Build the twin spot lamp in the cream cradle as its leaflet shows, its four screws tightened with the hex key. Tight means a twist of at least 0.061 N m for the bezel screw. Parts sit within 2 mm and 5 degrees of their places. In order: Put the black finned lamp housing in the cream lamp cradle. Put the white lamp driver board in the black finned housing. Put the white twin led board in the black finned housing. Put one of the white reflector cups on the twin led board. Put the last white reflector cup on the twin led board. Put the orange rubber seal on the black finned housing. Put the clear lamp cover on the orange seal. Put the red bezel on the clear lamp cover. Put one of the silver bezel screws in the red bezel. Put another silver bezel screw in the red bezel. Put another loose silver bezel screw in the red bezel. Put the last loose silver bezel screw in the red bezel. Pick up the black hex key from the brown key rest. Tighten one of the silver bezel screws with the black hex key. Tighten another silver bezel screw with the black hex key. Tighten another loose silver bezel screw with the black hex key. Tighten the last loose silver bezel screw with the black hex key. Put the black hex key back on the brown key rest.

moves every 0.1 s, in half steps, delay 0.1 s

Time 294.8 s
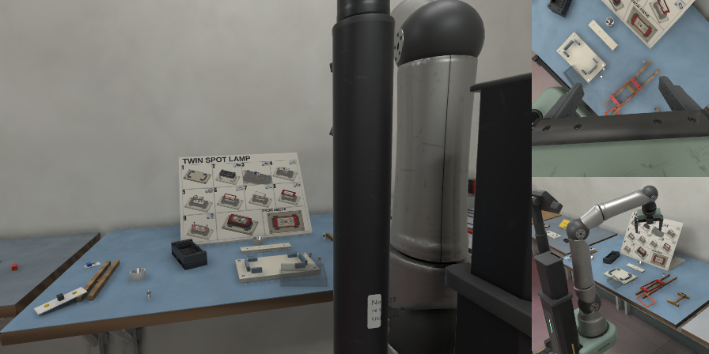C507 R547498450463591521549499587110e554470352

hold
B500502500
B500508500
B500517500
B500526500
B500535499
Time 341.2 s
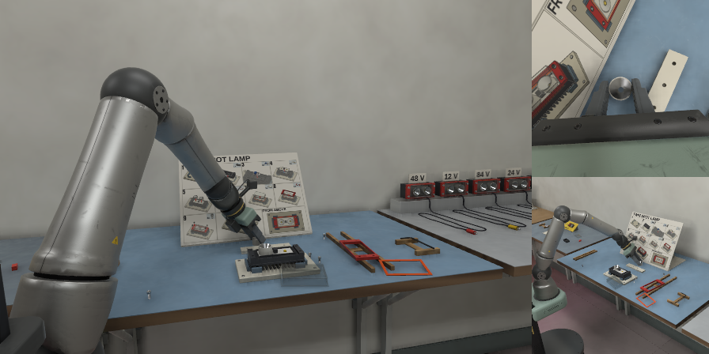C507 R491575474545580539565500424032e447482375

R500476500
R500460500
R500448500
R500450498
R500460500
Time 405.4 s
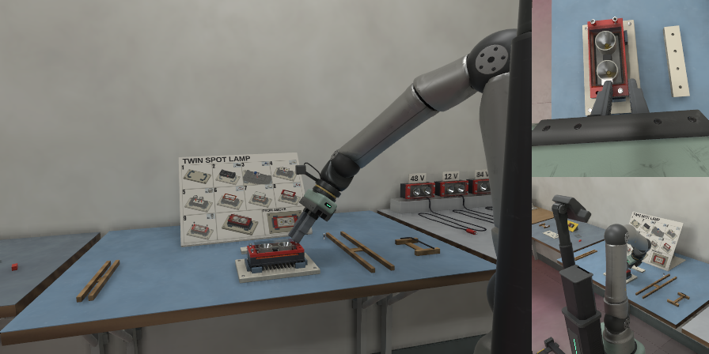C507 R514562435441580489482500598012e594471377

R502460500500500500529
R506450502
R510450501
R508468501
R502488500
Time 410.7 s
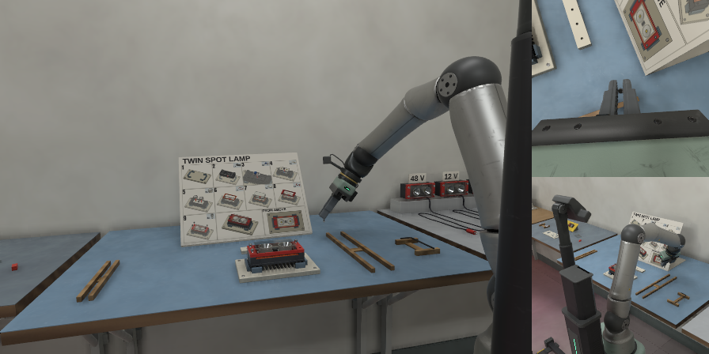C507 R540560479443582504508500600008e594476396

R469470432500490500500
R459486413500488500500
R454494403500486500500
R454500401500486500500
R456500401500488500500
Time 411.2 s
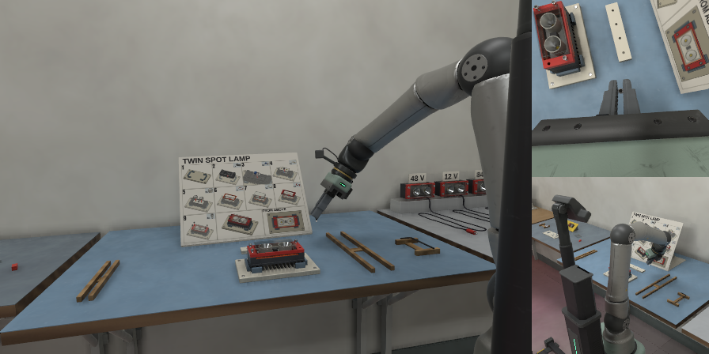C507 R530554458443582498497500600008e595472383

R454500401498488500500
R454502403498486500500
R456504407500486500500
R464514423500488500500
R475522444500492500500
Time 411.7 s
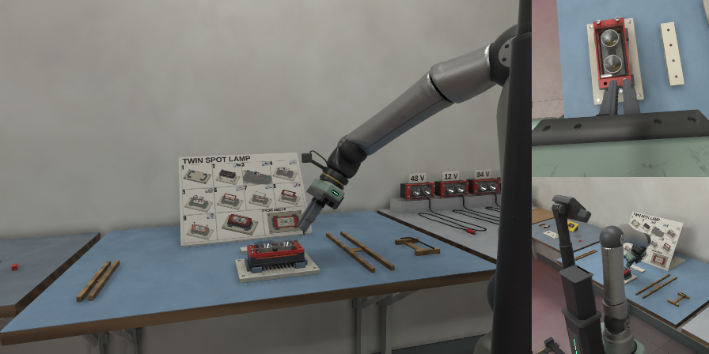C507 R518555432443582492485500599008e598470369

R488516471500496500500
hold
hold
hold
R500508502
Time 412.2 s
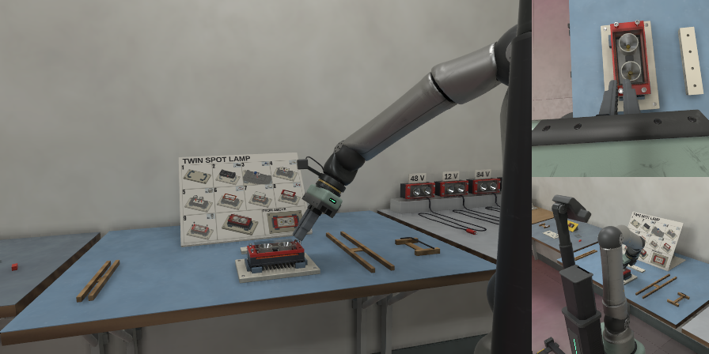C507 R515558426444582490482500598008e598470368

R500514502
R500514500
R500512498
hold
hold
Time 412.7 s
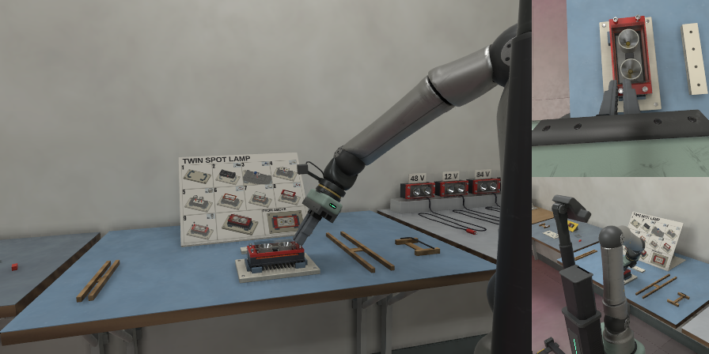C507 R515561426444582490482500598008e598470369

hold
R500504502
R500506502500500500514
R500504500498500500504
hold
R500500500500500500500
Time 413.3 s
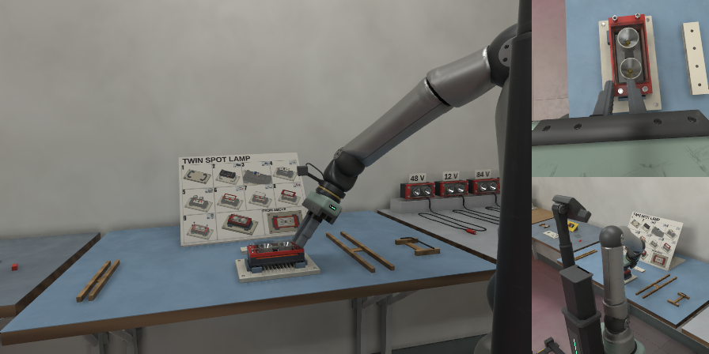C507 R515562426444582489482500598011e597470370

R500498500
R500482500
R500462500500500500529
R506448502
R510448503
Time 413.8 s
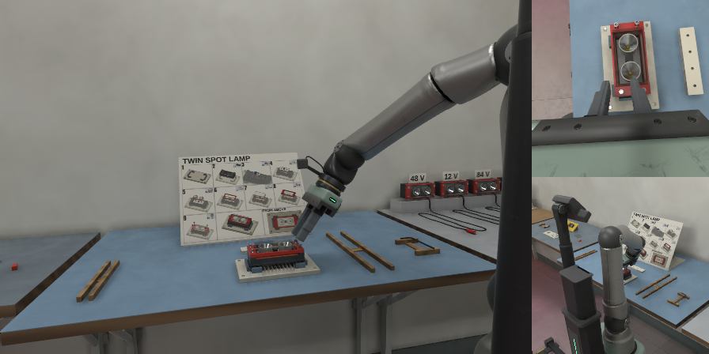C507 R515556426444582489482500598040e598470368

R508468501
R502490500
hold
hold
R525500510500486500500
R554500522500472500500
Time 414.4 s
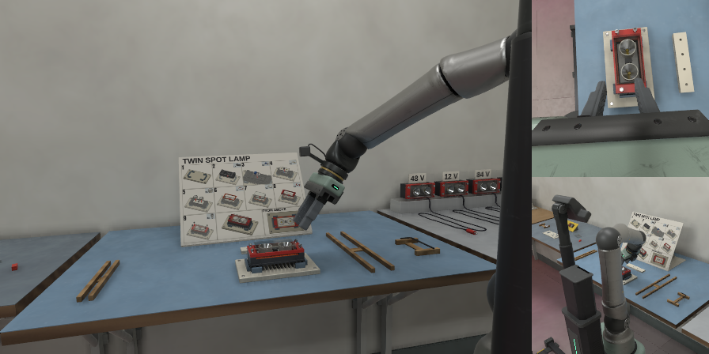C507 R517550427444582489482500598041e600470365

R579500532500462500500
R591500535500454500500
R599500538500450500500
R602500540500448500500
R602502540500448500500
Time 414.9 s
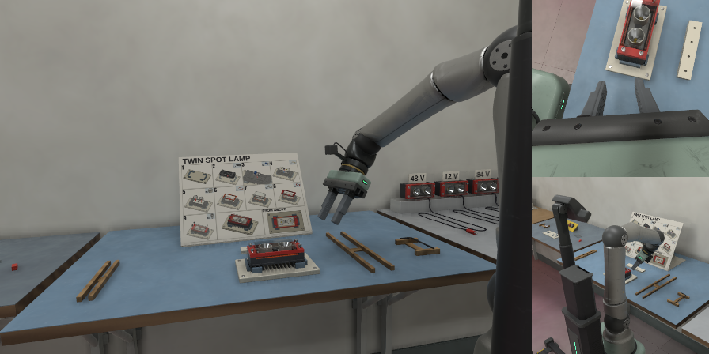C507 R538550435451582470448500585041e598471374

R602502540498450498500
R604500540498450498500
R602500542500448500500
R604502542500448500500
R604502542500450498500
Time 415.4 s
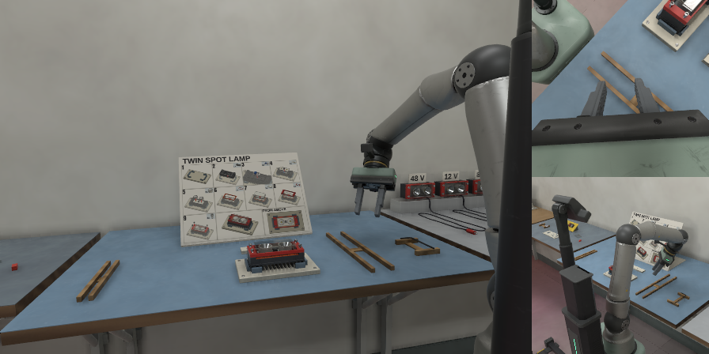C507 R566550446470582451414499551041e597474390

R604502544500450498500
R604504544500448500500
R600518542500448500500
R591534539500450498500
R565550529500458498500
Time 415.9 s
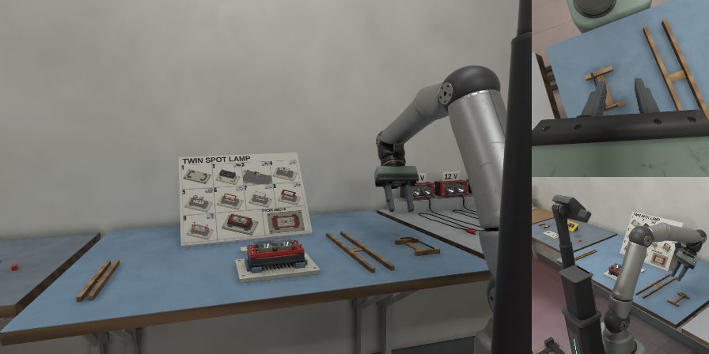C507 R594552458496582442400499505041e599479405

R533556515502466498500
R512536505502480498500
R502512502
R502502502500498500500
hold
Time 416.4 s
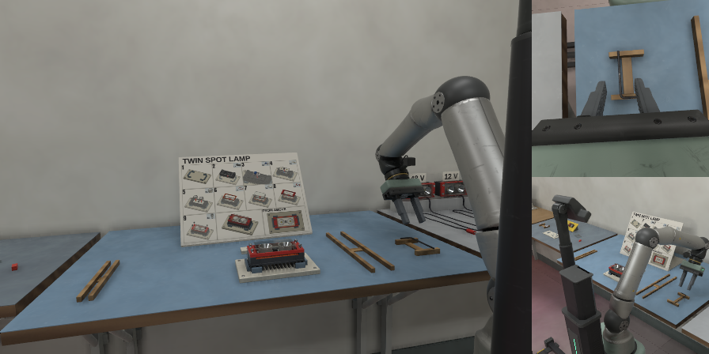C507 R604562462511582443402500481041e599482410

R500500500
R500502498500500500478
R503518488500502500500
R506534475
R508542475502502500500
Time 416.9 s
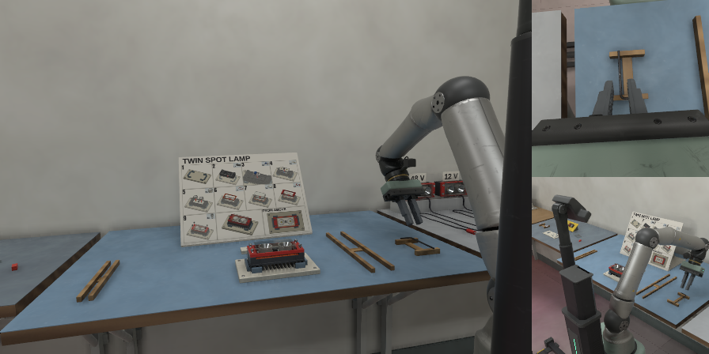C507 R604563461511581443402500480018e599482410

R505544484502502500500
R502536494
R500526498
R500514500
hold
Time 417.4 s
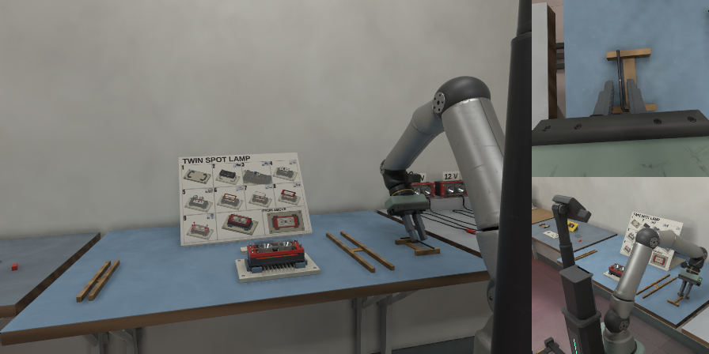C507 R605574457511582444402500482019e600483411

hold
hold
R500498500500500500482
hold
R500500500
hold
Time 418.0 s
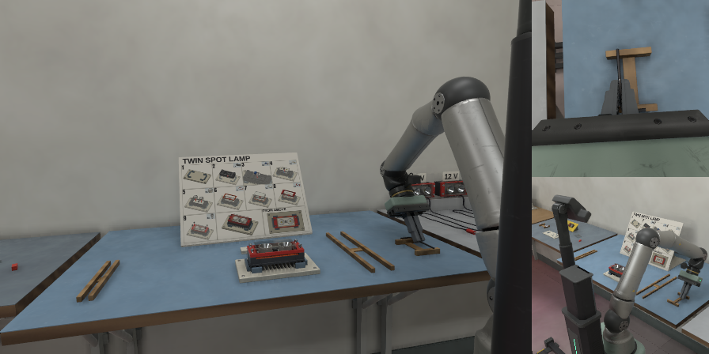C507 R605574457511582444402500482004e600483411

R500494500
R500482500
R500468500
R500454500
R500448500
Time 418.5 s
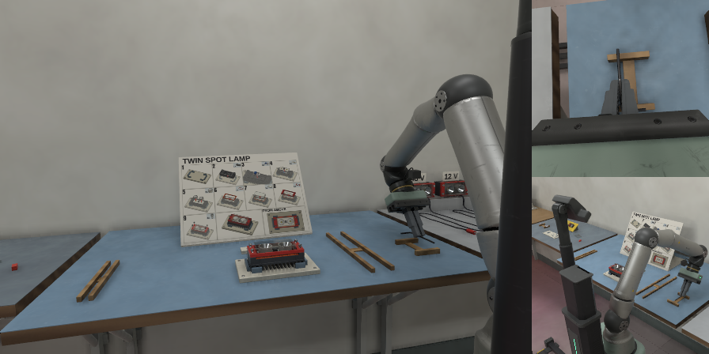C507 R605569457511582444402500482004e600482409

R500454500
R500468500
hold
R500498500
hold
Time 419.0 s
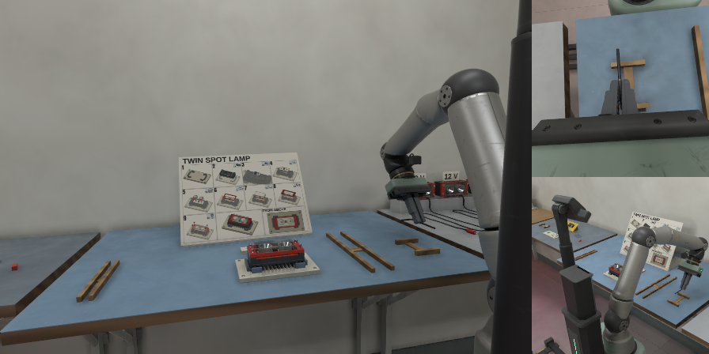C507 R605560457511582444402500482004e600480406

hold
R488486503510490503500
R472474506520478504500
R448476508529470508500
R429488514535464513500
R417494513537460517500
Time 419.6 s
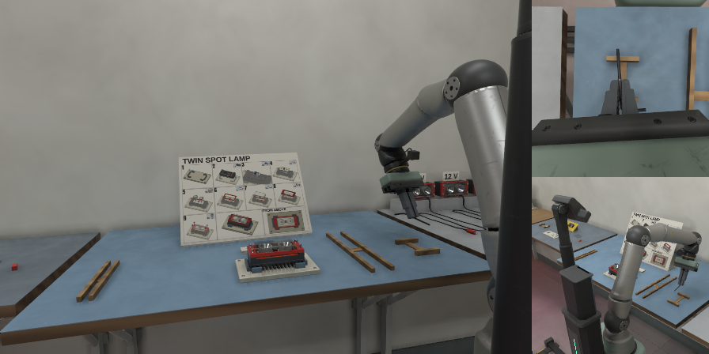C507 R599557458514589457405500468004e599477398

R413500511536460519500
R411502513536460521500
R409500513534458525500
R407500511530458530500
R404500510529458532500
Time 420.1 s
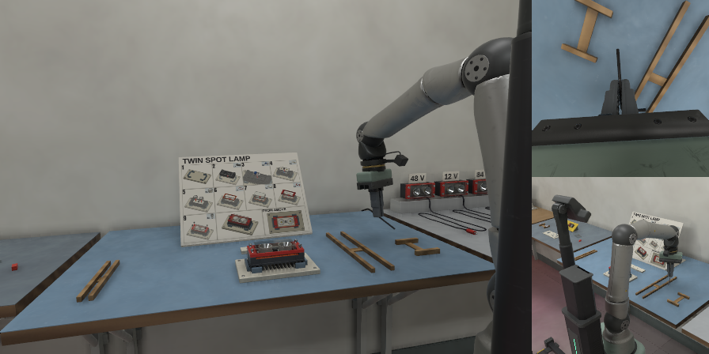C507 R575556462506600494425500434004e598472382

R404498508527458534500
R404498508525460536500
R406498507521460536500
R404496506517460537500
R406496504515460539500
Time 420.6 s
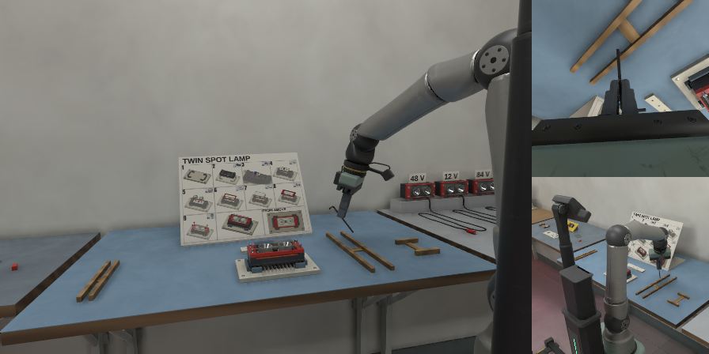C507 R548556464472595514456500410004e598471377

R408496501511460541500
R410496501507462542500
R412496501505462540500
R413500497503462540500
R421510496499464538500
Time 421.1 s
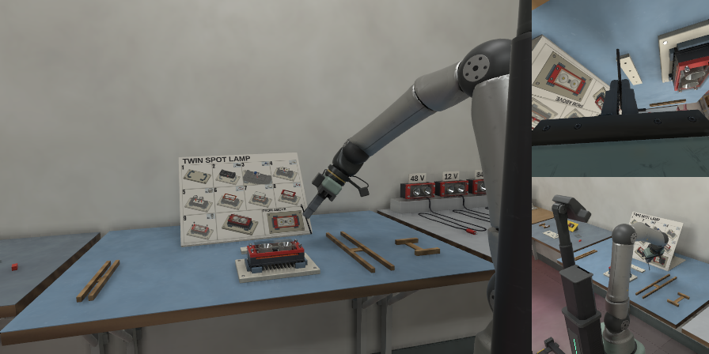C507 R523555464437577505493500400004e596473386

R442520497497468534500
R464526497498476526500
R486518499499488516500
R496506500498496506500
hold
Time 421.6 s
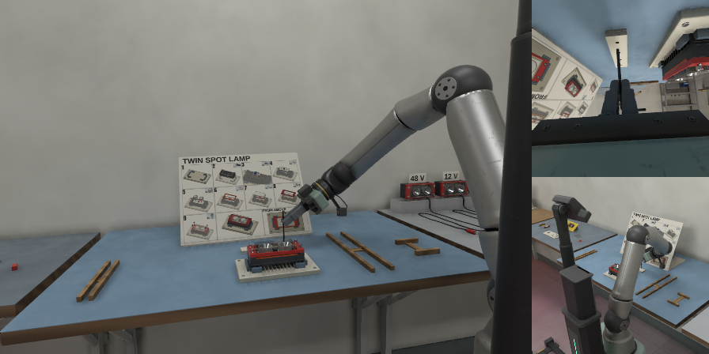C507 R509559462420558486518501402004e594479403

hold
R502508500
R502516500
R500516500
R500512500
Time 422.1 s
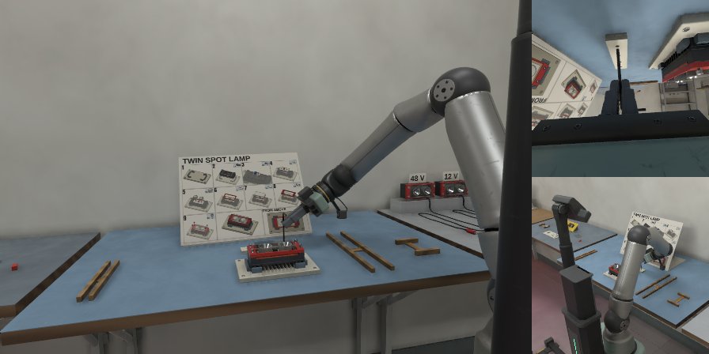C507 R509561463420558485518500402004e594480404

hold
hold
hold
R500502498506498502500
R502504496512498503500
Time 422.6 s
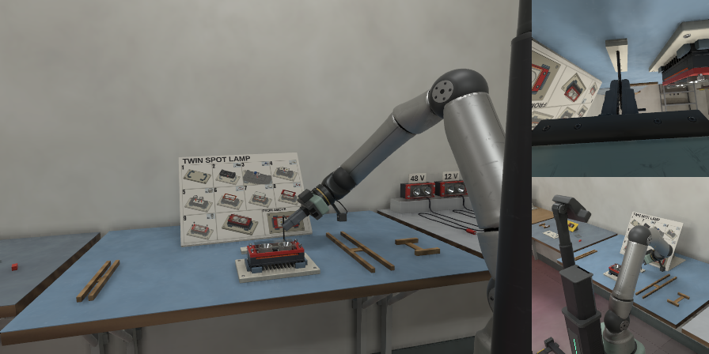C507 R509563463420558485518500402004e594480405

R503502492516500503500
R501500490520502502500
R501500492518500503500
R502502494514500503540
R502502496508500501540
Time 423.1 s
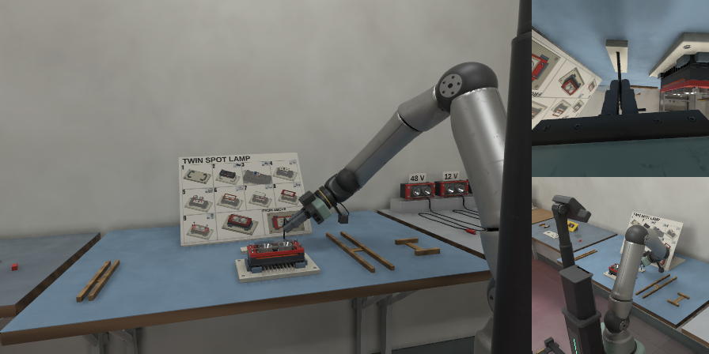C507 R510563461418557494518516403004e595478400

R500500498502500500540
R500500502500500500517
hold
R500500500
R502498500
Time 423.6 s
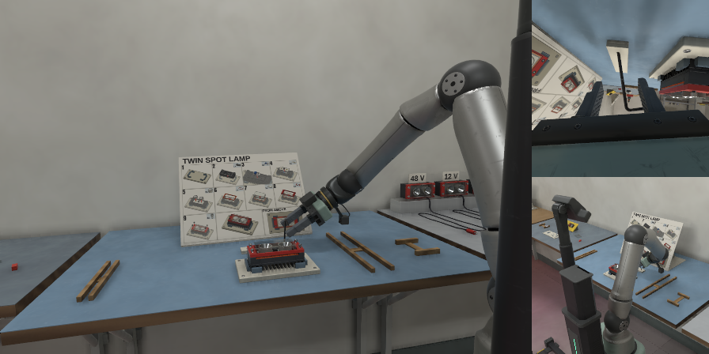C507 R510563460418556496518519404050e596477399

R512490499
R526482500
R534476501
R536476503
R534476501
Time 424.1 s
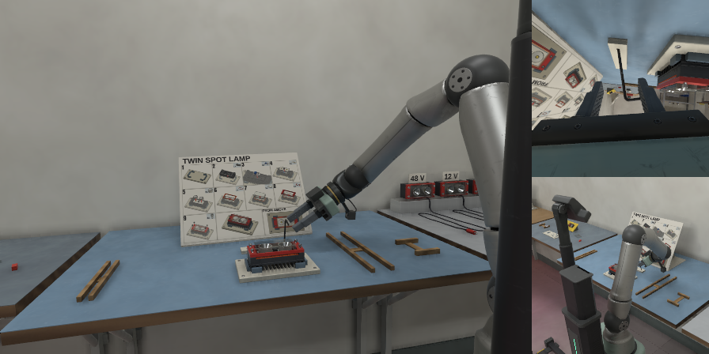C507 R516559460418556496518520404050e597476396

R530480502
R518488501
hold
hold
hold
R500496498501488492495
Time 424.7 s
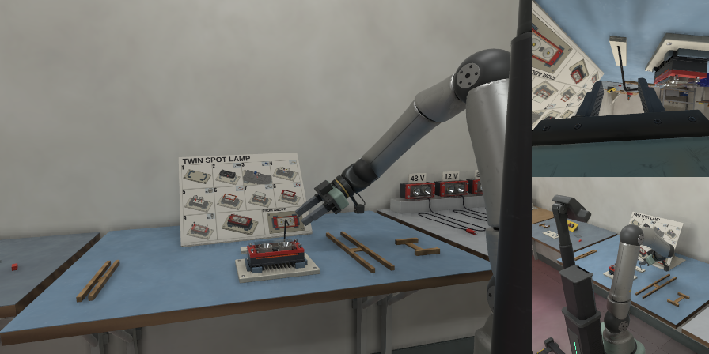C507 R521556461418556496518519404050e599475392

R502490496503476482500
R504486494506468473500
R503482492509462467500
R504482494513460465500
R502482494515458467500
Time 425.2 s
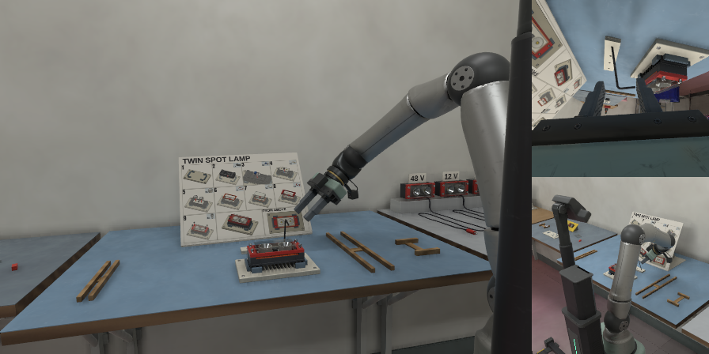C507 R522552459432571482543518412045e597475395

R499482492518456469500
R495484492520456468500
R491486493524456470500
R487490493528454472500
R485494493532454473500
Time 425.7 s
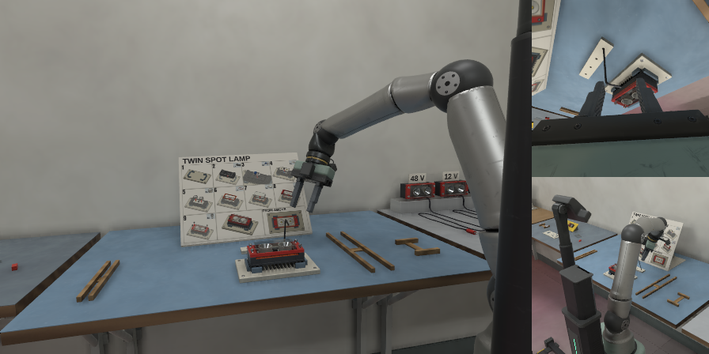C507 R521548458467591476579513440045e591477398

R481498493532454477500
R479500494534452479500
R480500496539452483500
R477500494539454487500
R476498496539454489500
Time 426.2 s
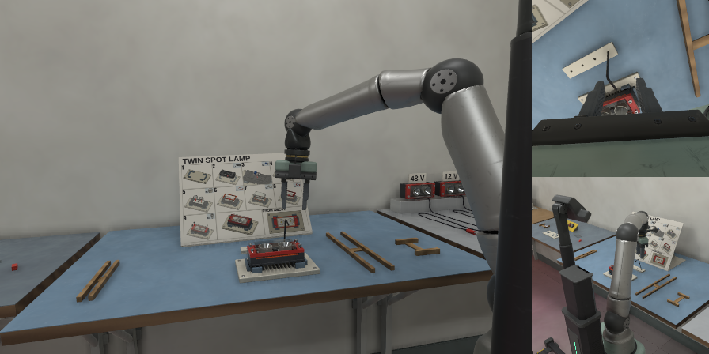C507 R516547456494600500599506485045e585477394

R476498498534460493500
R484498497526470498500
R492500499516484499500
hold
hold
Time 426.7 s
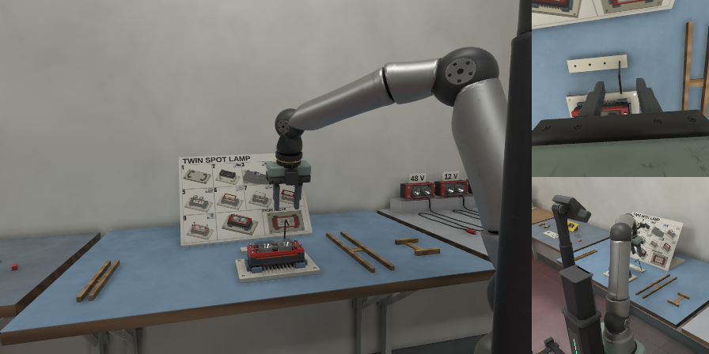C507 R511547455496597525598500518045e586475387

hold
R498518504500500500481
R497536508500498500500
R497538510
R499530508
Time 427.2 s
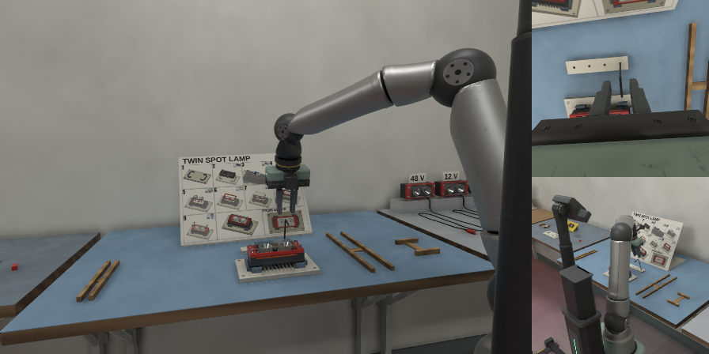C507 R511551456496597526598500519026e585475388

R498526506
R498526506
R500526506
R500522506
R500512504
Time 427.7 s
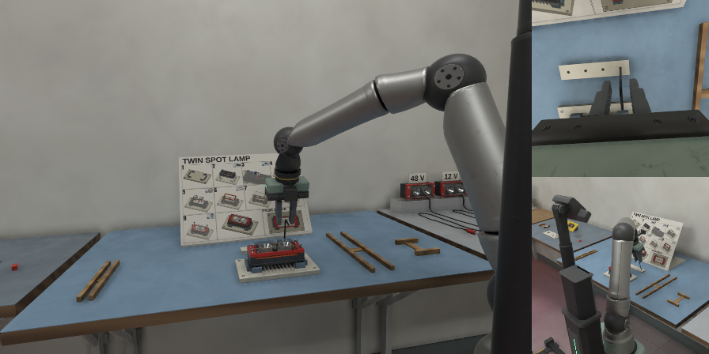C507 R510558458495597526598500519026e583476392

R500504502
hold
R500500500500500500474
hold
hold
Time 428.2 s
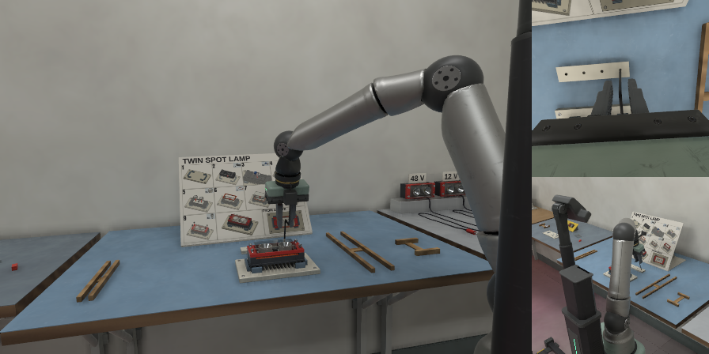C507 R510560458495597526598500519006e583477392

hold
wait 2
R500494498
R500484496
R500470496
R500462498
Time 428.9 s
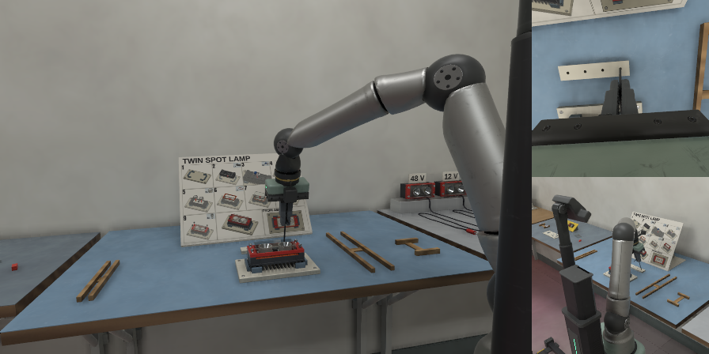C507 R510558458495597526598500519004e583476392

R500460500
R500462500
R500476498
hold
R500500500
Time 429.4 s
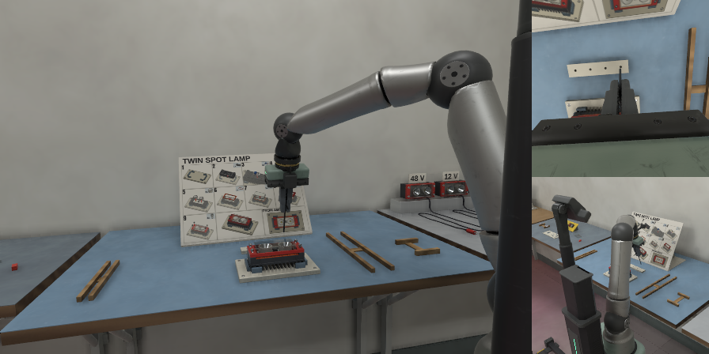C507 R510549458495597526598500519004e584475390

hold
R500498500
R502480496494504498500
R503462488488506499500
R507454467484510497500
R513454443480512498500
R518472424478514498500
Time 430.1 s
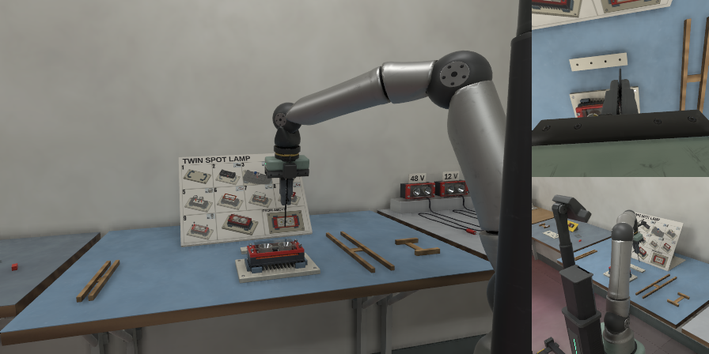C507 R511542454498598518599500514004e585475389

R520496420478514498500
R515514435482510497500
R510522455486508499500
R506518477
R502506494498502500500
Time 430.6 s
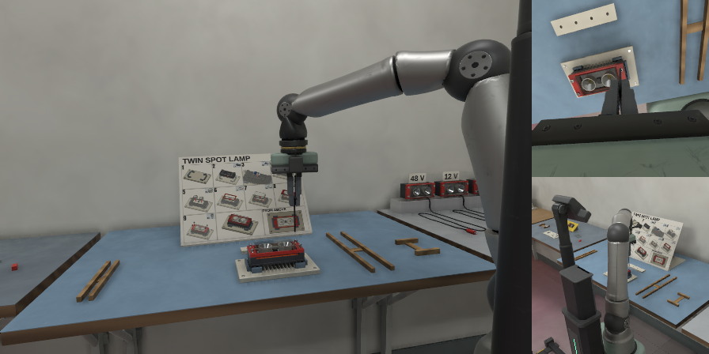C507 R516541436500600501600500504004e588473383

hold
hold
R500508500
R500518500
R500520500
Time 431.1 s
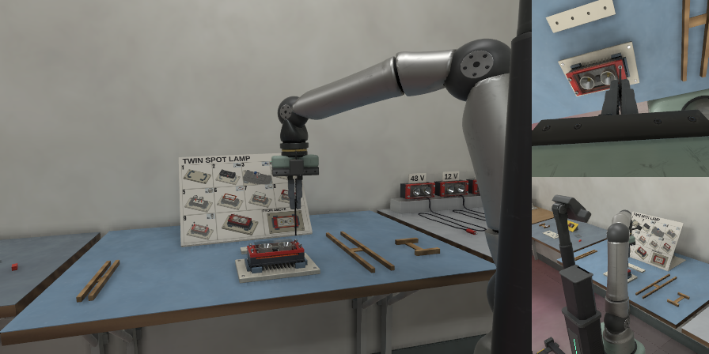C507 R516543435500600500600500503004e588473382

R500516500
R500510500
R500508500
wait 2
R500502500
R500498500
R500502500
R500508500
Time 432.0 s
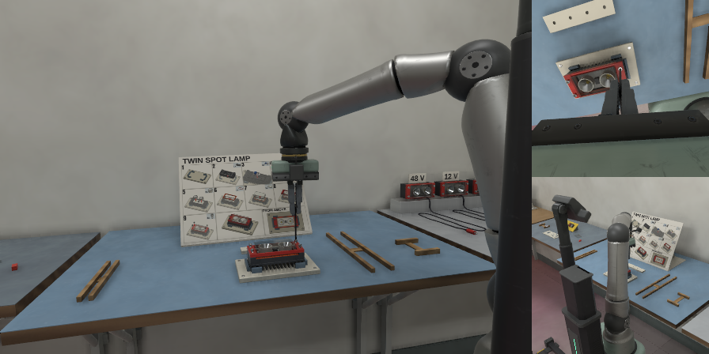C507 R516545435500600500600500503004e588473383

hold
R500508500
hold
hold
R500502500
R500498498
R500502498
R500508500
hold
R500508500
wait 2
R500502500
R500498498
R500502498
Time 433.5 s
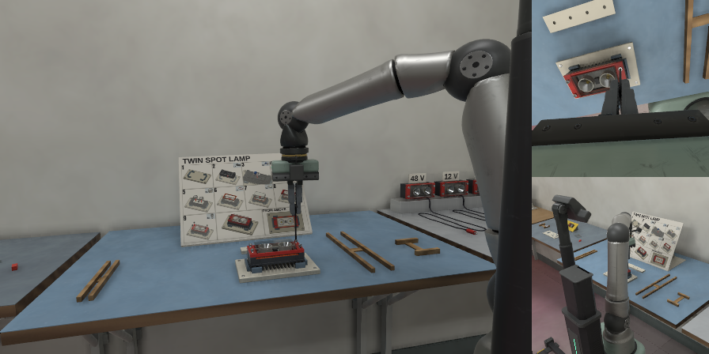C507 R516545435500600500600500503004e588473383

R500508500
hold
R500508500
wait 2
R500502500
R500498500
R502502500
R500508500
R500508500
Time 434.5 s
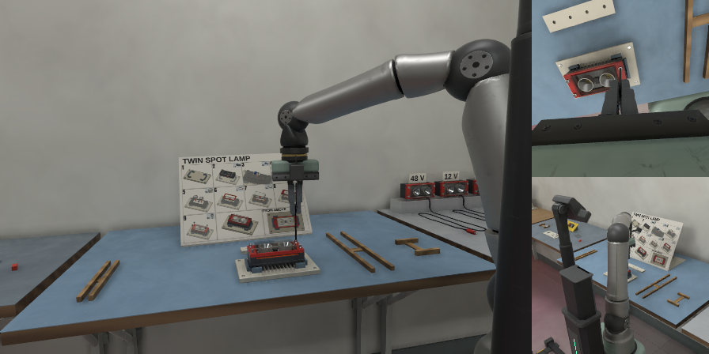C507 R516545435500600500600500503004e588473382

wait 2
R500502500
R500498502
R500502502
R500508500
R500510500
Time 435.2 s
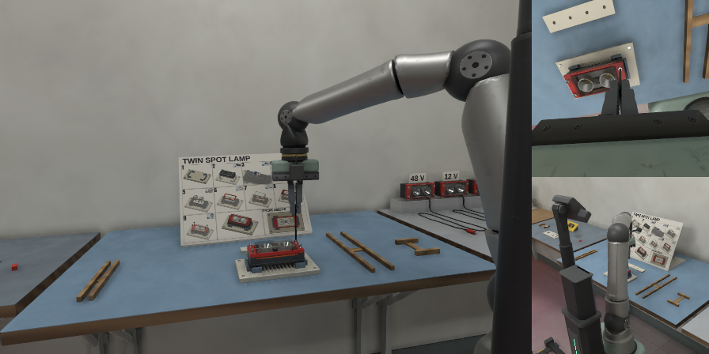C507 R516545435500600500600500503004e588473383

hold
hold
R500502502
R500498502
R500502502
R500508502
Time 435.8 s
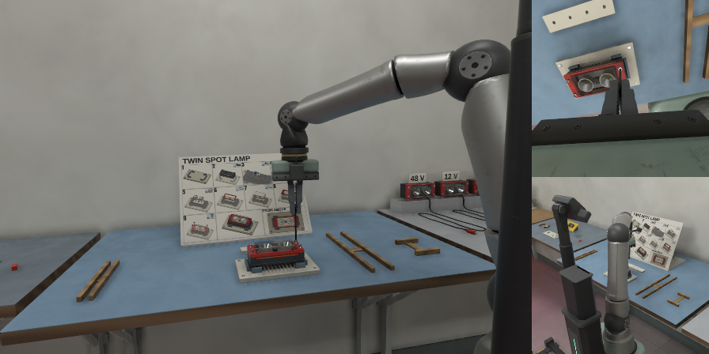C507 R516545435500600500600500503004e588473383

hold
R500508502
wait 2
R500502502
R500498502
R500502502
R500508500
R500510500
hold
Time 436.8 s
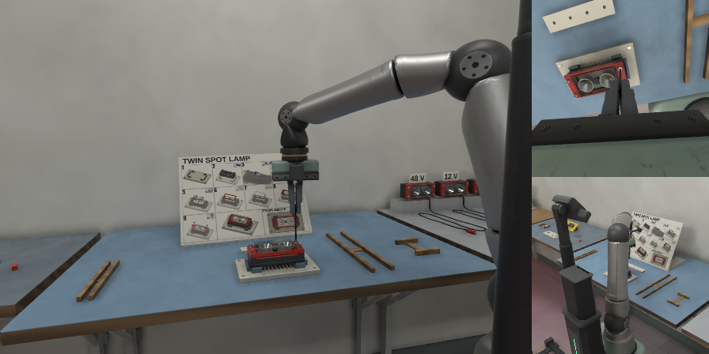C507 R516545435500600500600500503004e588473383

hold
R500502500
R500498498
R500502498
R500508498
hold
R500508500
hold
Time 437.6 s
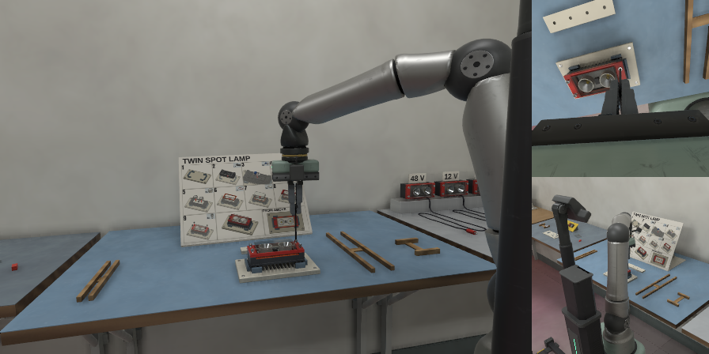C507 R516545435500600501600500503004e588473382

hold
R500492500
R500478500498504498500
R500478500500526500500
R500492500500548500500
R500498500500536500500
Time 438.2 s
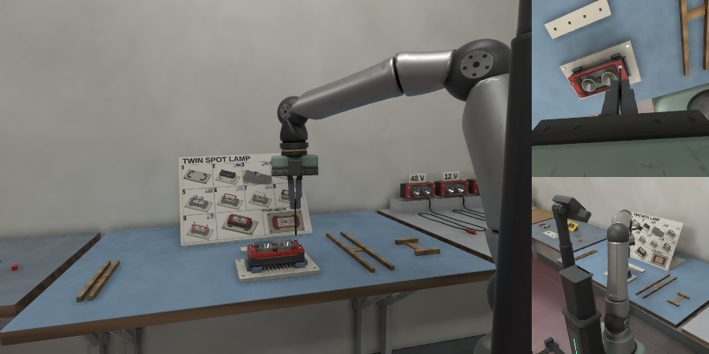C507 R516542435500600500599500489004e588473382

hold
hold
R498510500
R500520500
R500520500
